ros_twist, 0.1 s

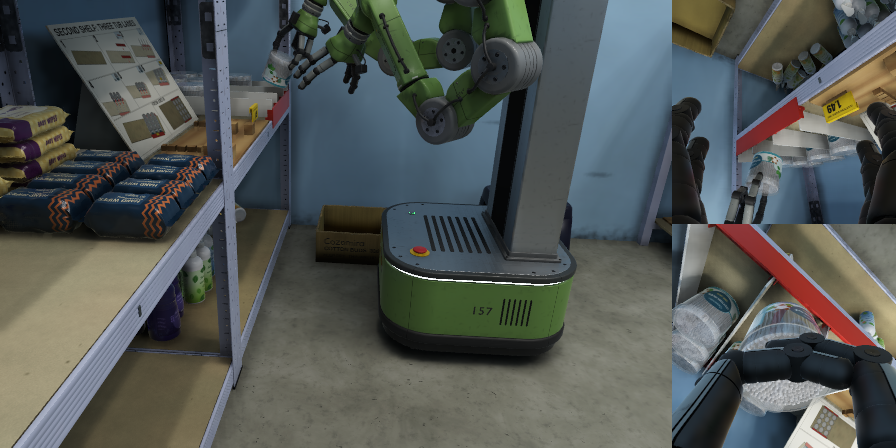R 527 -380 629, 44 -6 -89, -58 74 -34, 0, tips 18 27 95, 18 -4 118, -18 50 147, -18 -50 147. L 392 -85 610, 46 -43 -78, 79 59 14, 126, tips 18 74 147, 18 -74 147, -18 -74 147, -18 74 147. Base. Camera 296 1318 817, 4 -92 -39, -100 -5 3

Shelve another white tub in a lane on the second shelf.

right_twist: {linear: {x: 0.232, y: 0.152, z: -0.004}, angular: {x: 0.04, y: 0.65, z: 0.17}}
right_gripper: {position: 0.000}
right_thumb: {thumb_x: 0.000, thumb_y: 0.000, thumb_z: 0.000}
right_index: {index_x: 0.000, index_y: 0.000, index_z: 0.000}
right_middle: {middle_x: 0.000, middle_y: 0.000, middle_z: 0.000}
right_ring: {ring_x: 0.000, ring_y: 0.000, ring_z: 0.000}
left_twist: {linear: {x: 0.000, y: 0.000, z: 0.000}, angular: {x: 0.00, y: 0.00, z: 0.00}}
left_gripper: {position: 0.126}
left_thumb: {thumb_x: 0.000, thumb_y: 0.000, thumb_z: 0.000}
left_index: {index_x: 0.000, index_y: 0.000, index_z: 0.000}
left_middle: {middle_x: 0.000, middle_y: 0.000, middle_z: 0.000}
left_ring: {ring_x: 0.000, ring_y: 0.000, ring_z: 0.000}
cmd_vel: {linear: {x: 0.000, y: 0.000}, angular: {z: 0.00}}
